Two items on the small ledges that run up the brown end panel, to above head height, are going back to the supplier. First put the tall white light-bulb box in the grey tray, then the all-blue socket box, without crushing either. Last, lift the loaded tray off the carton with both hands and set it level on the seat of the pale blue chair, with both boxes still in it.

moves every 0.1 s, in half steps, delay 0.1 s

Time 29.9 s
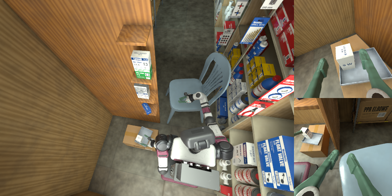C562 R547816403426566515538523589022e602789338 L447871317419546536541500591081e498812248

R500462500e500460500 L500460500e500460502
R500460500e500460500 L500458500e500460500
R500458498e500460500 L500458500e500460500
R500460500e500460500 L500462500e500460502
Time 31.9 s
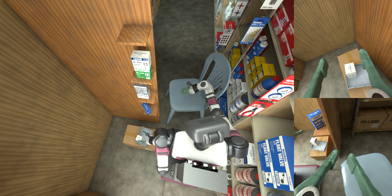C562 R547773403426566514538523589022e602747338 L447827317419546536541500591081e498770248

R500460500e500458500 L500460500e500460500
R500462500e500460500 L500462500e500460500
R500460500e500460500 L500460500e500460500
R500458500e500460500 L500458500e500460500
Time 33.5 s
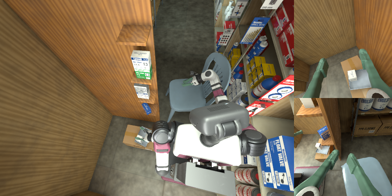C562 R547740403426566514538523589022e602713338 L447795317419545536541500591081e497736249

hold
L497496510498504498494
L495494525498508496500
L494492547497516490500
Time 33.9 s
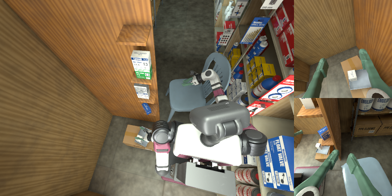C562 R547739403426566514538523589022e602713338 L447794318419546537542500591081e497736249

L496488565494524487500
L507488572492528487500
L521492570492528487500
L536498566492530487500
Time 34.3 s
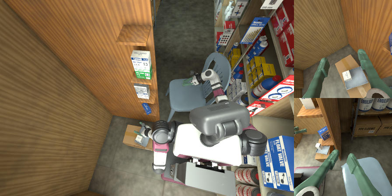C562 R547739403426566514538523589022e602713338 L447792331430554547556500583075e492737251

L548502561491530489500
L558508557491528491500
L562512557491528491500
L560516557491524491500
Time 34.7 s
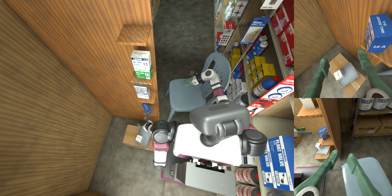C562 R547739403426566515538523589022e602713338 L459793346449564557574499567075e496742259

L557516555491522493500
L553516550491518495500
L545514541492514497500
L532510530494512497500
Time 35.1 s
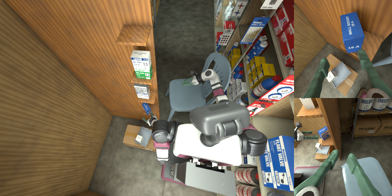C562 R547739403426566515538523589022e602713338 L471796358460570560583500555075e501746268

L520504518496508497500
L509502507
hold
L500500500500500500500
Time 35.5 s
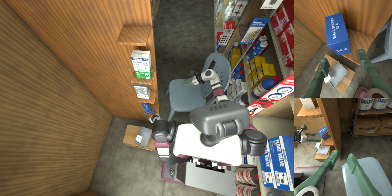C562 R547739403426566514538523589022e602713338 L475798362464572559586500551075e502746270

hold
hold
L495502507
L490506513
L485510526
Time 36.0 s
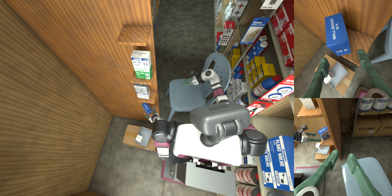C562 R547739403426565515538523589022e602713338 L473798363464572559586500551075e500747272

L480512537500502500500
L475514541
L473514542500502500500
L475512541
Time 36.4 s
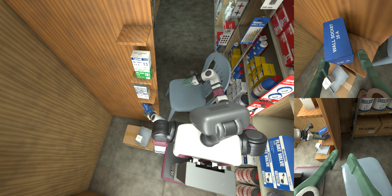C562 R547739403426566515538523589022e602713338 L469801371465572560586500551075e495748278

L477508539
L480504533
L483502526
L488500518
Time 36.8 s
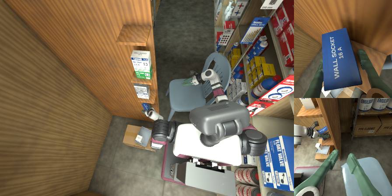C562 R547739403426566515538523589022e602713338 L464803379465572560586500550075e488749288

L493498511
hold
L500500502
L500500500500500500473
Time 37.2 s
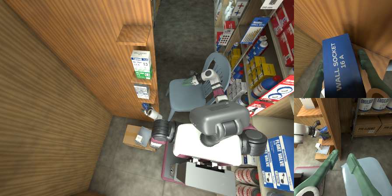C562 R547739403426566514538523589022e602713338 L463803381465572560586500550075e487749289

hold
hold
hold
hold
hold
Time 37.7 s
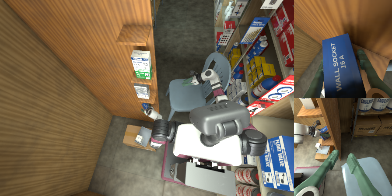C562 R547739403426566514538523589022e602713338 L463803381465572560586500550067e487749289

hold
hold
hold
hold
L502496500
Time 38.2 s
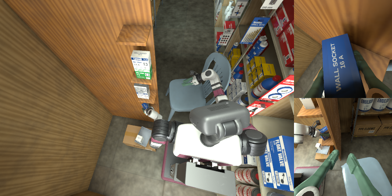C562 R547739403426566514538523589022e602713338 L463803381465572560586500550049e487749289

L502490500
L500484500
L500480500
L500482500
